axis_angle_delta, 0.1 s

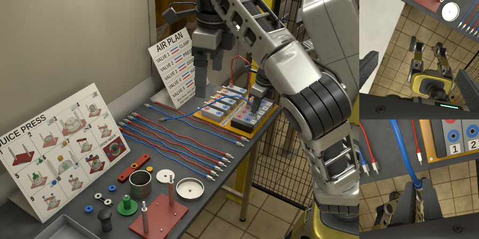R 311 -311 171, 14 -2 -99, -25 -97 -1, 11. L 361 181 564, 0 0 -100, 0 -100 0, 110. Base. Camera 183 828 952, 28 -75 -60, -93 -36 0

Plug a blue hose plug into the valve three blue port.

right position: -1.0 -4.7 -2.6; rotation: -0.07 -1.00 0.06 8.3; gripper: 0.0
left position: 0.0 0.0 0.0
base: 0.0 0.0 0.0
